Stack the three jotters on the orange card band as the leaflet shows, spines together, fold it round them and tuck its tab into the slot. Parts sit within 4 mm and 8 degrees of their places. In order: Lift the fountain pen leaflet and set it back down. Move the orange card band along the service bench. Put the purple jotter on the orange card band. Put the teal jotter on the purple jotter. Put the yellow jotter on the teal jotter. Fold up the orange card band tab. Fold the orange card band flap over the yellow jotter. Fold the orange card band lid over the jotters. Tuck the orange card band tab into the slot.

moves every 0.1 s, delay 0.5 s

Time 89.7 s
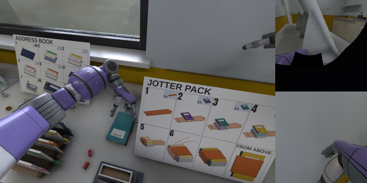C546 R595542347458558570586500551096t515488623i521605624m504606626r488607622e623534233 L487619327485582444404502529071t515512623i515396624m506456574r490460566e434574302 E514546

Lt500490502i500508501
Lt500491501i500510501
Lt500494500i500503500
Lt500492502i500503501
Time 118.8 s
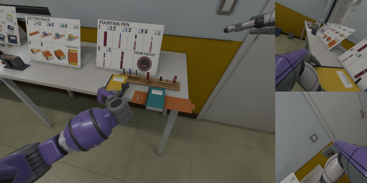C546 R570527339453541579586500551096t515488623i521605624m504606626r488607622e621534240 L473608360517553583598501479058t515503625i516404627m506455563r490457556e426594275 E514546

L553500488496501501500e549496503
L550500490496500501500t504459497r500499500e548494502
L541500492496500501500e538493502
L529501494e525492504
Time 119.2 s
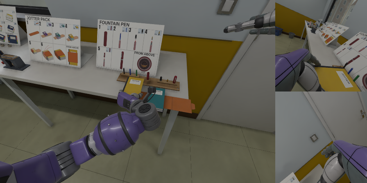C546 R570528339453541579586500551096t515488623i521605624m504606626r488607622e621534240 L496608354517554582598501479058t515503625i516404627m506455563r490457556e445598278 E514546

L515499497e512494504
L505500499e503498502
hold
hold
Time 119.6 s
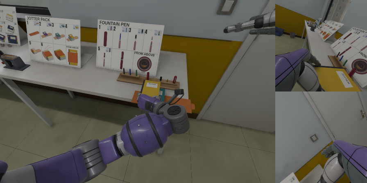C546 R570528339453541579586500551096t515488623i521605624m504606626r488607622e621534240 L516608350516559579598502479058t515503625i516404627m506455563r490457556e465597279 E514546

L499508499501501500500
L498516499502502500500e497507490
L498520499502502500500e497508487
L499516500502501500500e499506489
